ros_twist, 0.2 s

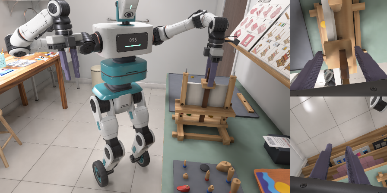R 313 -394 1079, 13 3 -99, -26 97 0, 30. L 559 178 1026, 0 -1 -100, 77 -64 0, 72. Base. Camera 1132 -604 1379, -73 52 -44, 57 82 3

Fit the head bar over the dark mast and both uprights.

right_twist: {linear: {x: 0.000, y: 0.000, z: 0.000}, angular: {x: 0.00, y: 0.00, z: 0.00}}
right_gripper: {position: 0.030}
left_twist: {linear: {x: 0.000, y: 0.000, z: 0.108}, angular: {x: 0.00, y: 0.00, z: 0.00}}
left_gripper: {position: 0.072}
cmd_vel: {linear: {x: 0.000, y: 0.000}, angular: {z: 0.00}}
